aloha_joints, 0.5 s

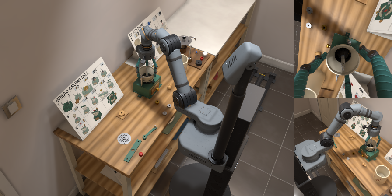R joints 5 22 27 89 -21 75 -18, 560 -194 147, 1 -1 -100, 50 87 0, 105. Torso joints 713. Base. Camera -157 994 1423, 35 -58 -74, -86 -52 0
[0.095, 0.383, 0.465, 1.554, -0.371, 1.315, -0.322, 0.82, 0.713, 0.000, 0.000, 0.000]

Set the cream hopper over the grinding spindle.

[0.086, 0.396, 0.480, 1.586, -0.349, 1.254, -0.305, 0.74, 0.714, 0.000, 0.000, 0.000]
